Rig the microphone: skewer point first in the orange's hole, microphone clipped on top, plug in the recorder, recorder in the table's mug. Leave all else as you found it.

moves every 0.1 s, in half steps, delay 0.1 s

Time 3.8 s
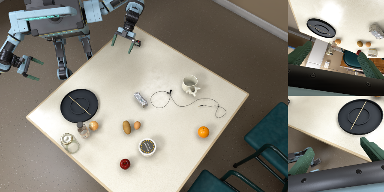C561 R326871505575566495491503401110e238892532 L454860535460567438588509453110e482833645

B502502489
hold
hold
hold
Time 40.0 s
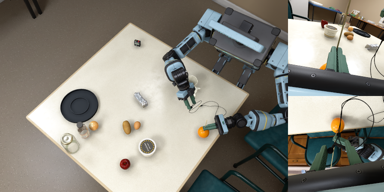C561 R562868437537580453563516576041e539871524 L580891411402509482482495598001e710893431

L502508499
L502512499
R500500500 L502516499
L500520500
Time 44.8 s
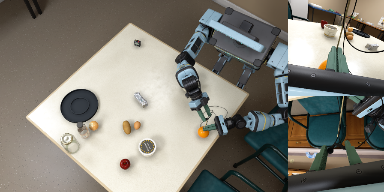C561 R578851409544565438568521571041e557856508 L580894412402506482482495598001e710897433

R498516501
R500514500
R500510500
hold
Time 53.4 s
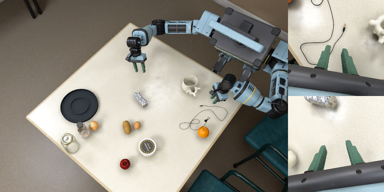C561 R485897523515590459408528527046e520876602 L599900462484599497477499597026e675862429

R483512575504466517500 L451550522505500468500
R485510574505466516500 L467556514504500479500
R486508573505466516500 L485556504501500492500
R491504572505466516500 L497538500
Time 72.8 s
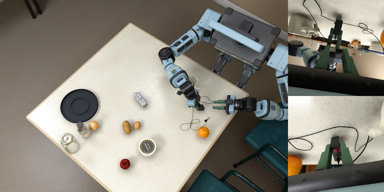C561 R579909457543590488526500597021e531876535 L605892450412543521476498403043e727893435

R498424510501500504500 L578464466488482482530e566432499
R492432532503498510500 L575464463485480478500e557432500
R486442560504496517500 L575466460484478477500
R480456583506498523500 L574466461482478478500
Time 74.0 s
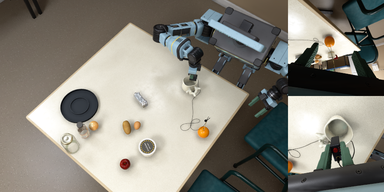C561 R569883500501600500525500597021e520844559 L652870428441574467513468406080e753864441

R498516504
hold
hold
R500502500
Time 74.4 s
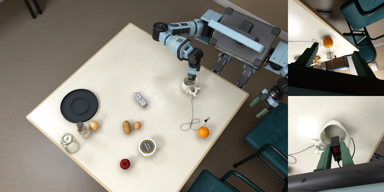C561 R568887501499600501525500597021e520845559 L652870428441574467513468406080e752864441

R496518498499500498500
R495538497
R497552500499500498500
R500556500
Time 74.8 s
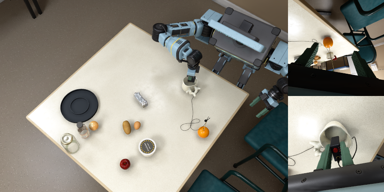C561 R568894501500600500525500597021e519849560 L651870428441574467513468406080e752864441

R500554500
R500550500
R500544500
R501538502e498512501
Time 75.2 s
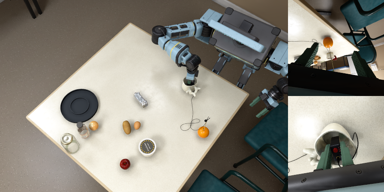C561 R568905501500600500525500597021e518855560 L651870428441574467513468406080e752864441

R501524502
hold
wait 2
R499500498
R499504498
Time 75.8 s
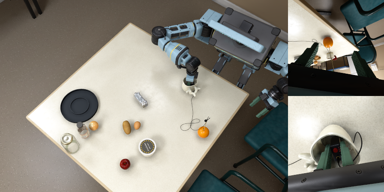C561 R568908501500600500525500597021e518855560 L651870428441574467513468406080e752865440

R500506500
R500506500
R500506500
R500508500
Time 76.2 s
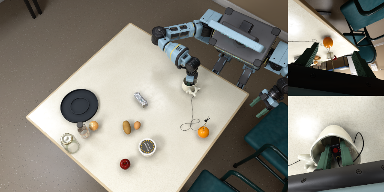C561 R567909501500600500525500597021e518856560 L651870428441574467513468406080e752865441

R500508500
R500506500
R500500500
hold
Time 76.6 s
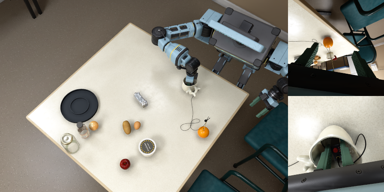C561 R567910501500600499525500597021e518856561 L651870428441574467513468406080e752865441

hold
hold
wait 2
R500500500500500500510
hold
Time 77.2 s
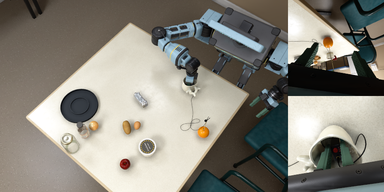C561 R567910501500600500525500597021e518856560 L651870428441574467513468406080e752865441

hold
hold
R500496500
R500476500
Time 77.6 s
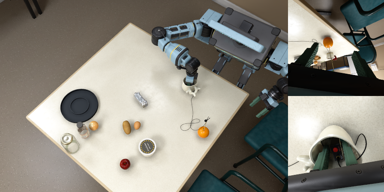C561 R567910501500600500525500597031e518856560 L651870428441574467513468406080e752865441

R500454500
R500436500
R500426500
R497416500498500501500
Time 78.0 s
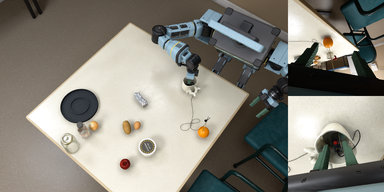C561 R568897501500600500525500597031e519851560 L651870428441574467513468406080e752865441

R492414499494500502540
R476424502481500502540e499466540
R459442507470500504540
R452460510464500506534
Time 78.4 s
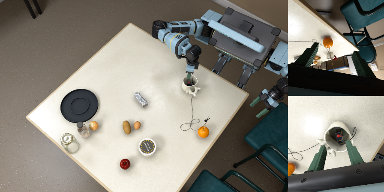C561 R563881502498599486525514596061e518844569 L652870428441574467513468406080e752865441

R452474510464500506500
R452480508462500507500
R451480509462500507500
R452480510462500507500
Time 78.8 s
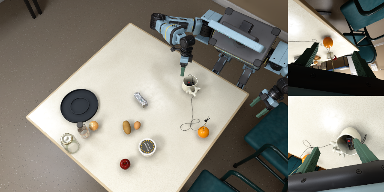C561 R552875504493591460524541588080e517849588 L651870428441574467513468406080e752865441

R452480510462500507500
R452480510461500506500
R456480510465500505500
R475488507480500503500
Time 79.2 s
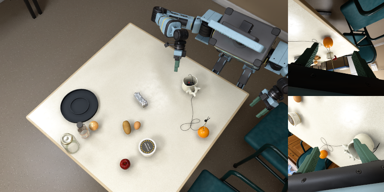C561 R542871506489576436521565573080e521854609 L651870428441574467513468406080e752865441

hold
R500500497
hold
hold
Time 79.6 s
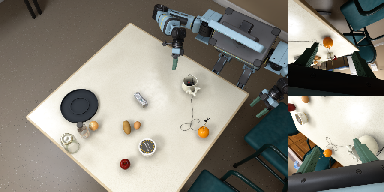C561 R541870506488574434521567572080e522855611 L651870428441574467513468406080e752865440

hold
hold
hold
hold
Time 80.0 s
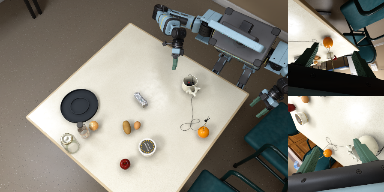C561 R541870506488574434521567572080e522855611 L651870428441574467513468406080e752865441

hold
hold
hold
hold
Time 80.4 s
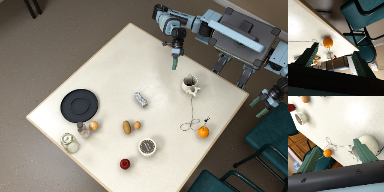C561 R541870506488574434521567572080e522855611 L651870428441574467513468406080e752865440

done
